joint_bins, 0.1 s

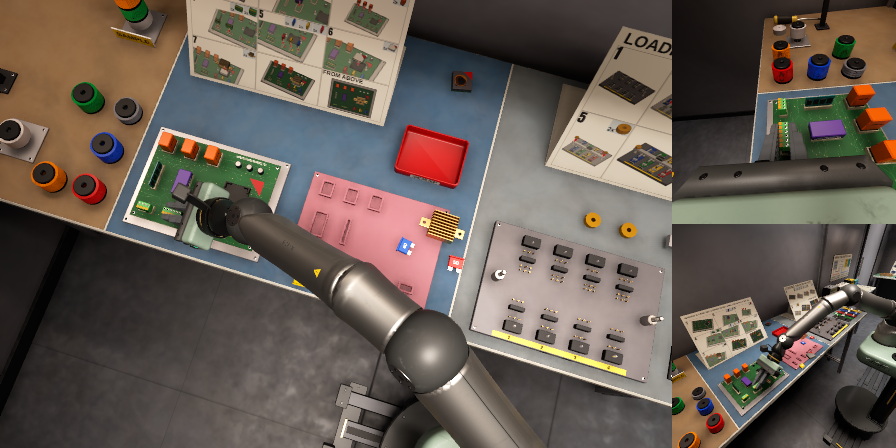R joints -57 62 12 62 -123 -18 -82, 340 778 53, -1 79 -61, 100 2 0, 13. Torso joints 527. Base. Camera 174 403 1048, 23 7 -97, 31 -95 0

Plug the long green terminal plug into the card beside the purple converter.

129 128 129 129 128 129 127 0 128 128 128 128
